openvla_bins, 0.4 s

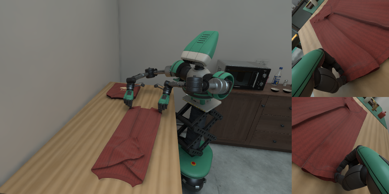R -124 84 1272, -5 91 42, -8 41 -91, 0, tips 16 39 123, 17 54 123, 7 45 62, -10 43 56, -22 42 51. L 116 112 1231, -5 91 41, 42 -35 84, 0, tips 16 -39 123, 17 -55 124, 7 -45 63, -10 -43 56, -22 -42 51. Base. Camera 1434, 4 -91 -42

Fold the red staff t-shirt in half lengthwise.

128 114 115 122 128 128 0 128 128 128 128 128 128 128 128 128 128 128 128 128 128 128 127 114 116 122 127 131 0 128 128 128 128 128 128 128 128 128 128 128 128 128 128 128 128 128 128
